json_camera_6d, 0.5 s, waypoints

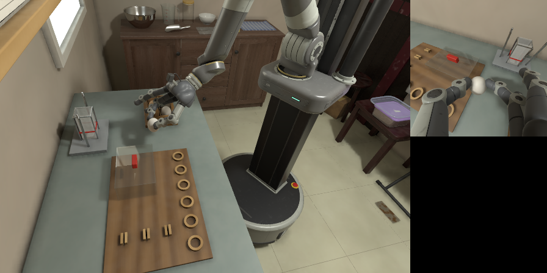R -177 -61 840, -72 70 1, -57 -60 57, 27, tips 0 -27 176, 30 95 176, 0 24 178, -30 95 176. Base. Camera 676, 7 -74 -67
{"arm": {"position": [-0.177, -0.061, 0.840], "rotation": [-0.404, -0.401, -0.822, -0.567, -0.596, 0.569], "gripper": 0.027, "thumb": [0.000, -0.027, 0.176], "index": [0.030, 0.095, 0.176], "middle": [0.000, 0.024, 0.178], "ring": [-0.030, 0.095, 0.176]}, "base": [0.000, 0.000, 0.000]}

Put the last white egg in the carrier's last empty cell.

{"arm": {"position": [-0.198, -0.196, 0.978], "rotation": [-0.291, -0.317, -0.903, -0.774, -0.476, 0.417], "gripper": 0.012, "thumb": [0.000, -0.016, 0.173], "index": [0.030, 0.095, 0.175], "middle": [0.000, 0.008, 0.173], "ring": [-0.030, 0.095, 0.176]}, "base": [0.000, 0.000, -0.001]}
